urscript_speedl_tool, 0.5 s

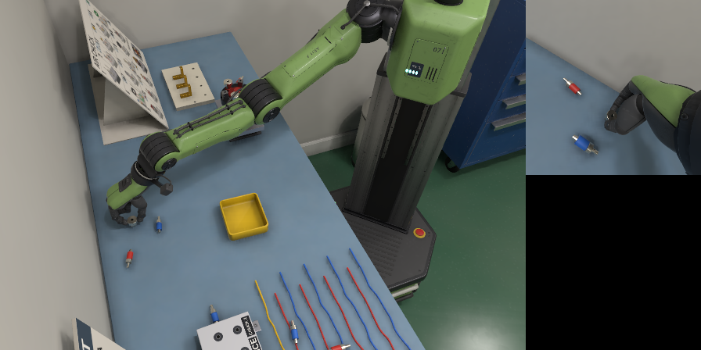R -318 903 638, 0 100 0, -96 0 -28, 10, tips 15 29 124, 15 63 125, 6 44 70, -10 40 62. Base. Camera 927, 0 76 66, 100 -1 0

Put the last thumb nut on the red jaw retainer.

speedl(in_tool([0.002, -0.001, -0.066, -0.01, -0.01, 0.00]), a=5)
rq_move(255)
set_thumb([0.000, 0.000, 0.000])
set_index([0.000, 0.000, 0.000])
set_middle([0.000, 0.000, -0.007])
set_ring([0.000, 0.002, -0.006])
set_base([0.000, 0.000, 0.000])
